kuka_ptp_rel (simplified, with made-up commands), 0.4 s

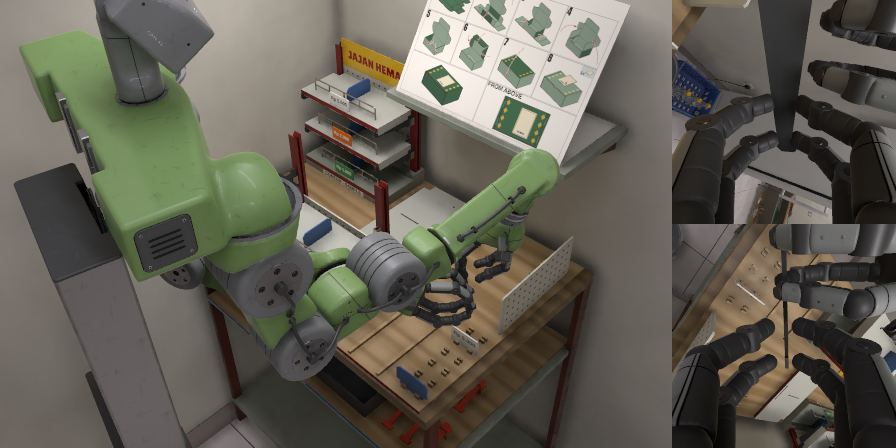R joints -3 12 76 18 124 164 -31, 529 -104 1094, -24 26 -94, -79 51 34, 14, tips 18 -15 146, 18 15 146, -18 15 147, -18 -15 146. L joints -49 -31 47 88 141 44 20, 480 -149 1064, 80 -49 -36, 33 -14 93, 14, tips 18 15 145, 18 -15 146, -18 -12 144, -18 12 145. Torso joints 829. Base. Camera -146 -879 2062, 35 68 -64, 86 -50 -6

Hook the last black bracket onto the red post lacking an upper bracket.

R: PTP_REL {A1 -0.47, A2 -2.36, A3 -2.70, A4 4.74, A5 1.86, A6 -1.44, A7 1.35}
L: GRIP(0.4)
